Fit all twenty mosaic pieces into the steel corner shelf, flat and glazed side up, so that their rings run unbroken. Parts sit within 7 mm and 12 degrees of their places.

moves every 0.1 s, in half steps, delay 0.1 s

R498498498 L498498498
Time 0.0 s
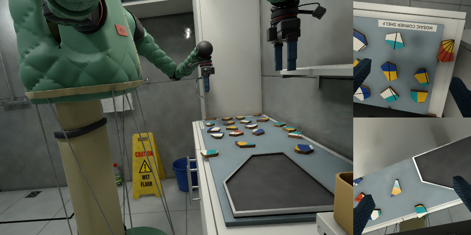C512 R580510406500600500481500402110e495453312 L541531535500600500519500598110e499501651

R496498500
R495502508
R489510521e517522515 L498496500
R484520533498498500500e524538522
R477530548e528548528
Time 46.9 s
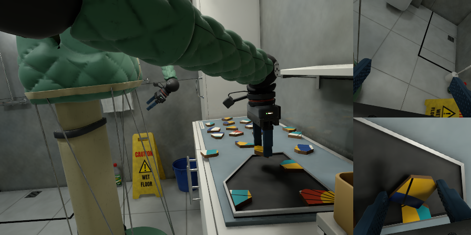C512 R553562382501600500503500600067e464476301 L448551590417555502489480597110e471432676

R448500375500466502500e412454466
R450506381500470500500e418460473
R455516397500476500500e431470481
R471526432500486500500
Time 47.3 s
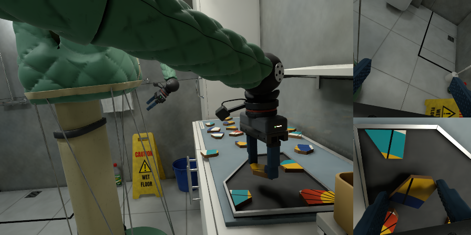C512 R542564356500600500480500598067e444466293 L448551590417555502489480597110e471433676

R486534469500494500500
R495522492
R498506500
hold
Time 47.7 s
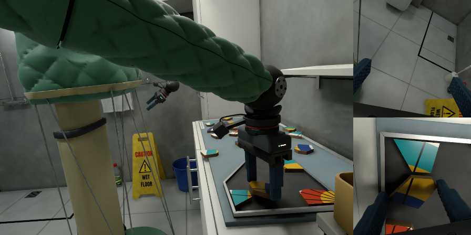C512 R539569349500600501475499597067e438465292 L448551590417555502489480597110e471433676

hold
hold
R498498500500498500500
R498502500
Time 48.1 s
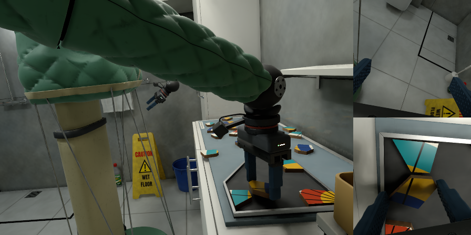C512 R539569350500600500475500597067e438465292 L448551590417555502489480597110e471433676

R498508500
R498514500
R498514500
R500510500
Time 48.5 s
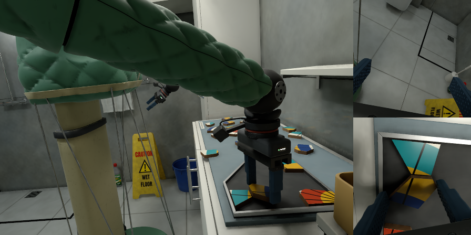C512 R539572350499600500474499597067e438466293 L448551590417555502489480597110e471433676

R500506500
R498504500
hold
hold
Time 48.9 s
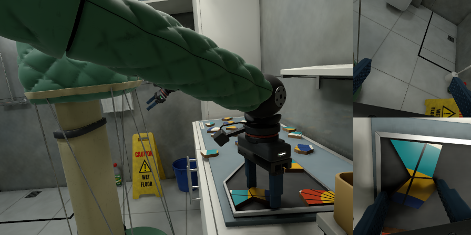C512 R539574350500600500474500597067e439467293 L448551590417555502489480597110e471433676

hold
R500498500500500498510
R498498500500500500505
R498498500500500500500
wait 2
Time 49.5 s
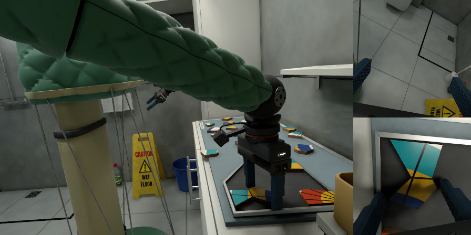C512 R539574350500600500474500597072e439467293 L448551590417555502489480597110e471433676

hold
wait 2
R498484500500500500520
R498468504
R506460532500494500500
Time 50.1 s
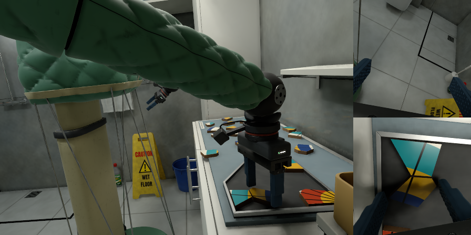C512 R539572350500600500474500597078e439466293 L448551590417555502489480597110e471433676

R513460567500488500500
R521472601500482500500e567518516
R524486615498478500500
R526496623498476500500
